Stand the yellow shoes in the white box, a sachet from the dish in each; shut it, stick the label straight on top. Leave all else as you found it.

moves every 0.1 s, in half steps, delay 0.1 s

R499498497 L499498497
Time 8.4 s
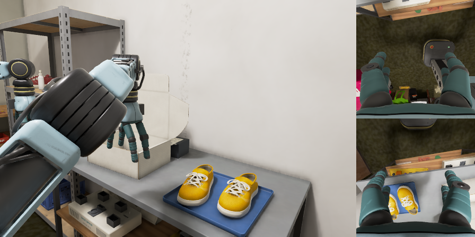C512 R467554400500600500431500572112t519434631i519566631m481566631r481434631e468515325 L373558442500600500569500428112t519566631i519434631m481434631r481566631e305519409

R499494497 L499494497
R499486497e499488502 L499484497e502486501
R499472497e500472500 L499470497e502470501
R500456496e500456500 L499456497e502456501
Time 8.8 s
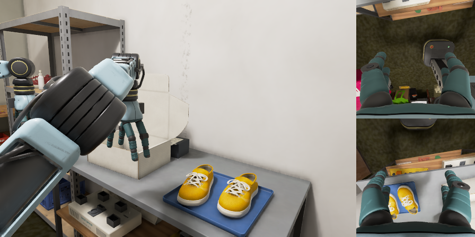C512 R467553400500600500431500572112t519434631i519566631m481566631r481434631e468514325 L373557442500600500569500428112t519566631i519434631m481434631r481566631e305518409

R500442496e499450502 L499442497e503446499
R499436497e498448503 L499436497e504444500
R499438497e498448503 L500438496e503444499
R499444497e499448502 L500444496e502446501
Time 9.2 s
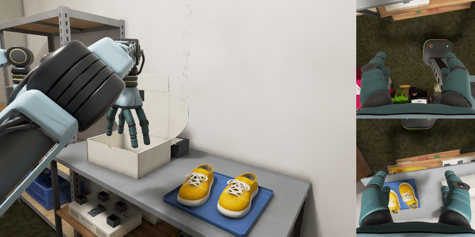C512 R467543400500600500431500572112t519434631i519566631m481566631r481434631e468506325 L372547442500600500569500428112t519566631i519434631m481434631r481566631e305510409

R499448497e500448500 L501448498e502448501
R499448497e502450501 L501448498e502448501
R501448498e502450501 L499448497e502448501
R501446498e501448503 L499446497e502448501
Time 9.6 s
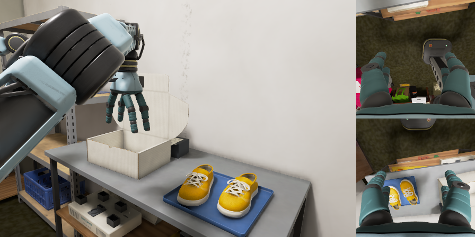C512 R467534400500600500431500572112t519434631i519566631m481566631r481434631e468497325 L373538442500600500569500428112t519566631i519434631m481434631r481566631e306501409

R500448496e500448500 L500446496e502446501
R500448496e500448500 L500446496e502448501
R500448496e500450500 L499448497e502448501
R499450497e502450501 L499452497e499450502
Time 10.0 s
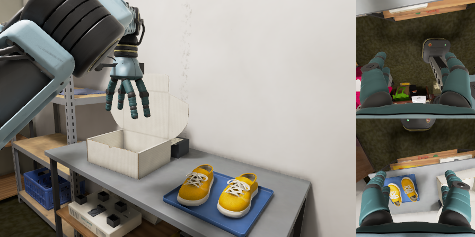C512 R467524400500600500431500572112t519434631i519566631m481566631r481434631e468486325 L373528442500600500569500428112t519566631i519434631m481434631r481566631e306490409

R499460497e503452499 L499462497e498454503
R499476497e503466499 L499476497e498468503
hold
hold
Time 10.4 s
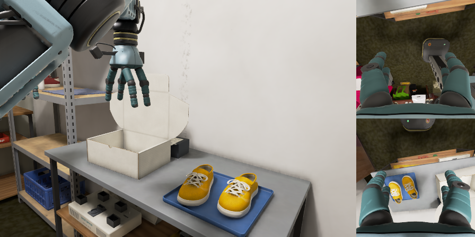C512 R467519400500600500431500572112t519434631i519566631m481566631r481434631e468480325 L373523442500600500569500428112t519566631i519434631m481434631r481566631e305484409

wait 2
L499498497500502500500
L494500501501506498500
L487504509500516496500e491512503
L480510516500526493500e482522503
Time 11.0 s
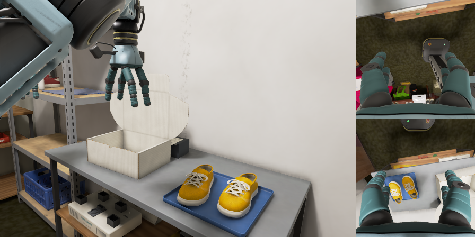C512 R467519400500600500431500572112t519434631i519566631m481566631r481434631e468479325 L372523442500600500568500427112t519566631i519434631m481434631r481566631e305484409

L475518524501540491500e477532506
L469528530502552489500e472544510
L468538534503566488500e470554514
L470548535504578486500e469564518
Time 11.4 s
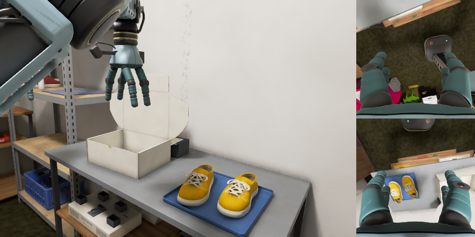C512 R467519400500600500431500572112t519434631i519566631m481566631r481434631e468479325 L369526446506600499551497414112t519566631i519434631m481434631r481566631e301489410

L477558535505590484500e473572523
L487566535508604484500e479580529
L501574532513616484500e488586537
L516580527516626486500e498588544
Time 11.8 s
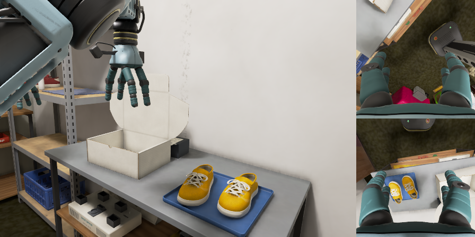C512 R467519400500600500431500572112t519434631i519566631m481566631r481434631e468479325 L364536453514599497502496400112t519566631i519434631m481434631r481566631e295501413

L532580521520634487500e510580547
L547578516524640489500e523576553
L560572510527646491500e534566555
L571566505530648493500e541556558
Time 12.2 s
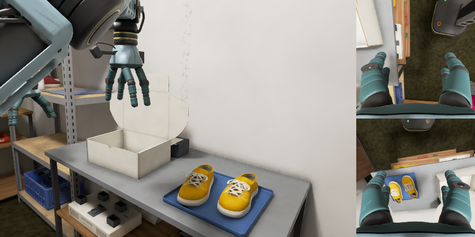C512 R467519400500600500431500572112t519434631i519566631m481566631r481434631e468479324 L369550457519598494432508427112t519566631i519434631m481434631r481566631e296516421

L574558500532648495500e548544555
L576546497534644498500e553536551
L573536494534638503500e555526547
Re501498503 L568528494533628507500e556512543
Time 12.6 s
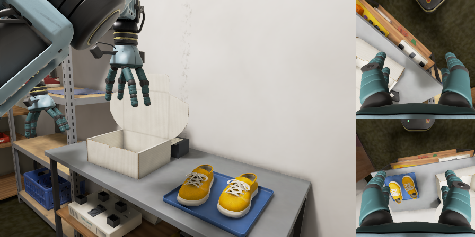C512 R467519400500600500431500572112t519434631i519566631m481566631r481434631e468479324 L381560459517598495402517508112t519566631i519434631m481434631r481566631e304524430

L561522494531616508500e554504535
Re501504503 L553514496530602510500e545494529
L543510497524586511500e539492520
L533504497520568510500e536490518
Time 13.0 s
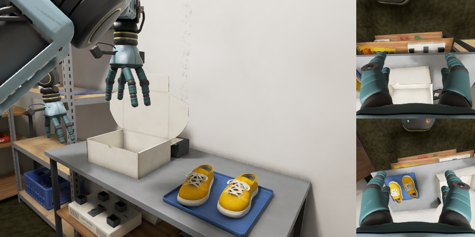C512 R467519400500600500431500572112t519434631i519566631m481566631r481434631e469479324 L392565458512599504432505573112t519566631i519434631m481434631r481566631e313526437

L523502498516550508500e527492513
L513500499511532505500
hold
hold
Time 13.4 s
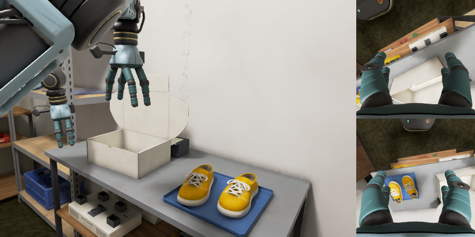C512 R467519400500600500431500572112t519434631i519566631m481566631r481434631e468479325 L397566459509599510460494592112t519566631i519434631m481434631r481566631e318524439

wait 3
L500498496
hold
L500496493
hold
hold
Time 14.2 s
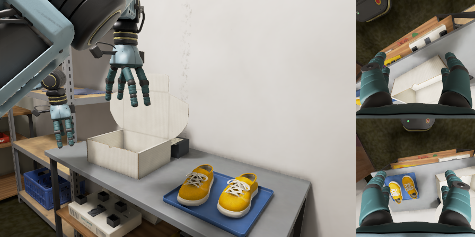C512 R467519400500600500431500572112t519434631i519566631m481566631r481434631e468479325 L397566458509599511462493592112t519566631i519434631m481434631r481566631e318524439

L499498497
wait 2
B502502501
B508507502
L500500500 B517514504
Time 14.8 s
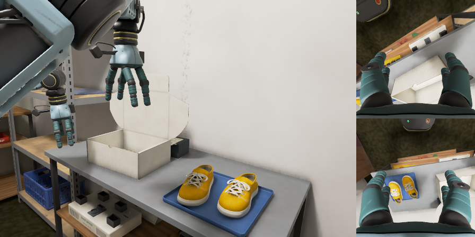C512 R467519400500600500431500572112t519434631i519566631m481566631r481434631e468479325 L397565458509599511462493592112t519566631i519434631m481434631r481566631e318524439

B526522507
B534529509
B540535511
B545539512
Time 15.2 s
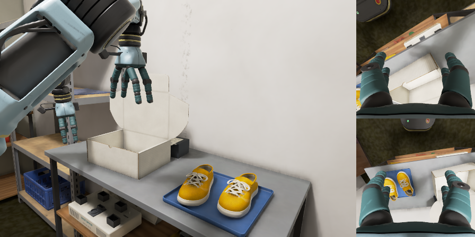C512 R467519415500600500429500571112t519434631i519566631m481566631r481434631e470480340 L396565472508599512461493592112t519566631i519434631m481434631r481566631e317524452

B548541513
B549542513
B549542513
B547541512
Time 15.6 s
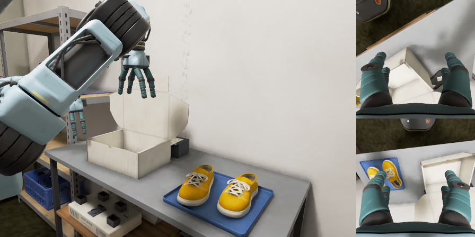C512 R466519446500600500427500568112t519434631i519566631m481566631r481434631e471480371 L392566500508599511457493590112t519566631i519434631m481434631r481566631e314524476

B543537511
B538532510
B531527508
B523520506
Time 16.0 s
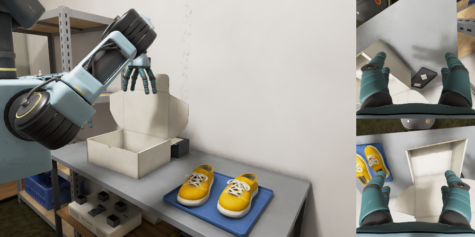C512 R463519477500600499424500565112t519434631i519566631m481566631r481434631e472479403 L388566528508599512454493588112t519566631i519434631m481434631r481566631e310524503

B515513504
hold
hold
hold
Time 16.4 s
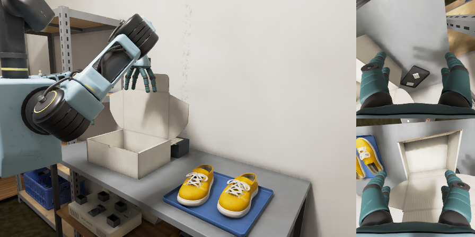C512 R462519485500600499423500564112t519434631i519566631m481566631r481434631e472479409 L386566535508599512453493588112t519566631i519434631m481434631r481566631e310524507

hold
hold
hold
hold
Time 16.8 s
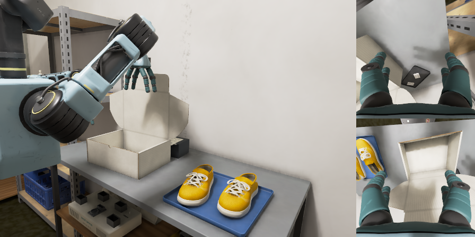C512 R463519483500600500424500564112t519434631i519566631m481566631r481434631e472479409 L386565534508599512453493588112t519566631i519434631m481434631r481566631e310524507

hold
hold
hold
hold
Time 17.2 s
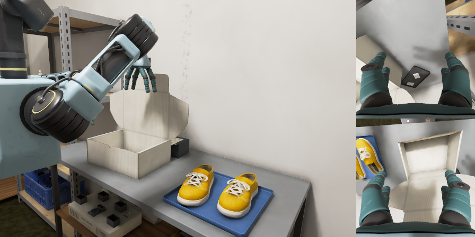C512 R463519484500600500424500564112t519434631i519566631m481566631r481434631e472479409 L387566534508599512453493588112t519566631i519434631m481434631r481566631e310524507

R505510496t500506500i500494500m500494500r500506500
R510522492500498500500t500512500i500488500m500488500r500512500
R521544490500496500500t500512500
R529564488500494500500t500511500i500489500m500489500r500511500
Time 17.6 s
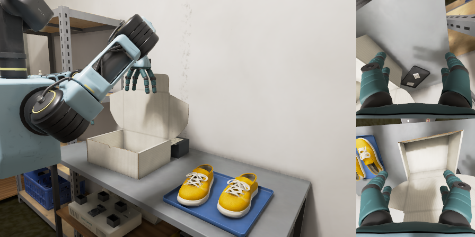C512 R463520484500600500423500564104t519440632i519561632m481561632r481439632e473480409 L386566535508599512453493588112t519566631i519434631m481434631r481566631e310524507

R540588486500492500500t500511500i500489500m500489500r500511500e542524482
R547604483502492501500t500511500i500489500m500489500r500511500e546528480
R551614480500492500500t500511500i500489500m500489500r500511500e545534482
R549618479500490500500t500511500i500490500m500490500r500510500e545538486
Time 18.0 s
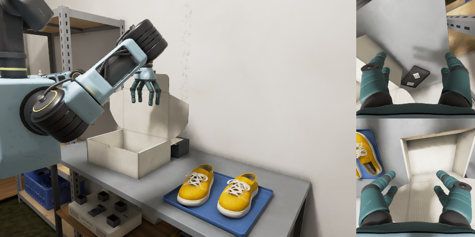C512 R469534482500600500421500561077t519455631i519547632m481547632r481453632e479483406 L387566535508599512453493588112t519566631i519434631m481434631r481566631e310524507

R544620483500490500500t500511500i500489500m500489500r500511500e540542493
R538620486500490500500t500512500i500489500m500489500r500511500e535542497
R529612488503492499500t500510500i500489500m500489500r500511500e528540501
R521596490503492499500t500506499i500490499m500490499r500510499
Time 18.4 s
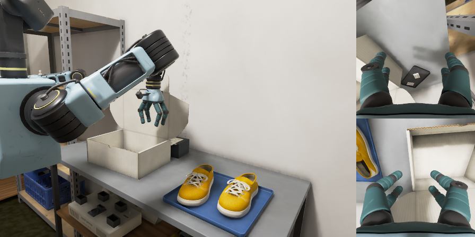C512 R477555479500600499417500556051t519468632i519535632m481535632r481465632e487490404 L387566535508599512453493588112t519566631i519434631m481434631r481566631e310524507

R513572491t500503499i500494499m500494499r500506499
R506548494500496500500t500502499
R502526497t500507499i500492498m500492498r500508498
Rt500502500i500496500m500496500r500504500
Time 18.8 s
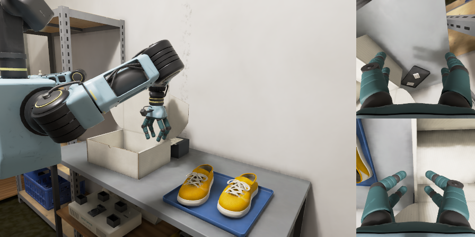C512 R480570478500600500415500553036t519475631i519527631m481527631r481473631e490496404 L387566535508599512453493588112t519566631i519434631m481434631r481566631e310524507

R499502497t500506499i500489498m500489498r500511498
Rt500497501i500502501m500502501r500498501
hold
hold
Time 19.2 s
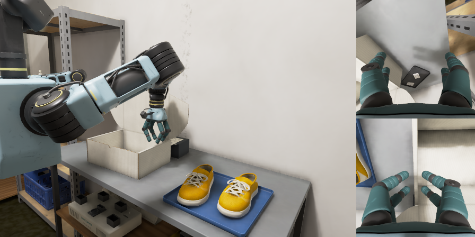C512 R480571478500600500415500553024t519479630i519519630m481519630r481481630e490496405 L386566535508599512453493588112t519566631i519434631m481434631r481566631e310524507

hold
Rt500499500
R500498496
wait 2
R500498496
hold
